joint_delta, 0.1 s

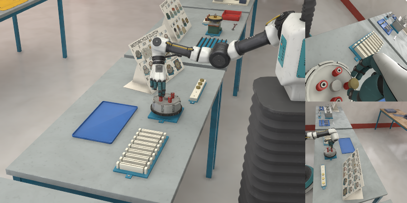R joints 50 18 49 49 -107 -96, 543 -303 130, 0 0 -100, -5 100 0, 26, tips 15 26 125, 23 67 125, 7 67 125, -10 40 66, -21 39 59. Torso joints 449. Base. Camera 482 1543 1054, 5 -88 -47, -100 -6 1

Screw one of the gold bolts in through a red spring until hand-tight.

R498501506503503512480t500506500i500496500m500496500r500500500l500500500 B500500500
